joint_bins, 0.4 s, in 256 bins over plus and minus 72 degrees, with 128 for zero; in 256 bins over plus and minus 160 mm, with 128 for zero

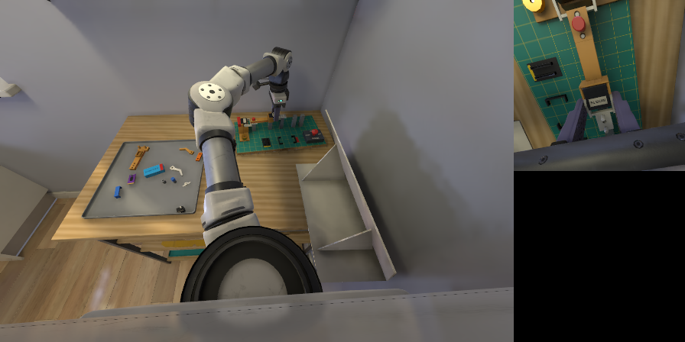R joints -19 103 104 60 72 84 -134, 886 -123 96, 1 0 -100, 100 8 1, 36. Torso joints 641. Base. Head -3 54. Camera 243 -4 572, 58 -3 -81, -6 -100 0

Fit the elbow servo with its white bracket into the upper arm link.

129 127 128 127 128 128 128 108 128 128 128 128 128 128
